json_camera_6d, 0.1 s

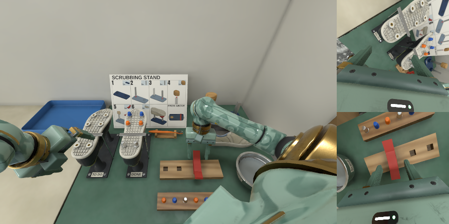R 122 182 587, -2 93 37, -100 -5 6, 60. L -275 117 412, 3 31 95, 67 -72 21, 110. Base. Head -38 42. Camera 1424, 0 -74 -67
{"right": {"position": [0.122, 0.182, 0.587], "rotation": [-0.078, 0.370, -0.926, -0.997, -0.048, 0.064], "gripper": 0.060}, "left": {"position": [-0.275, 0.117, 0.412], "rotation": [-0.746, -0.626, 0.228, 0.665, -0.717, 0.209], "gripper": 0.110}, "base": [0.000, 0.000, 0.000], "head": [-0.658, 0.737]}

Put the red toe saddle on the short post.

{"right": {"position": [0.125, 0.207, 0.595], "rotation": [-0.070, 0.371, -0.926, -0.997, -0.042, 0.058], "gripper": 0.060}, "left": {"position": [-0.275, 0.118, 0.412], "rotation": [-0.746, -0.626, 0.228, 0.665, -0.717, 0.209], "gripper": 0.110}, "base": [0.000, 0.000, 0.000], "head": [-0.658, 0.737]}
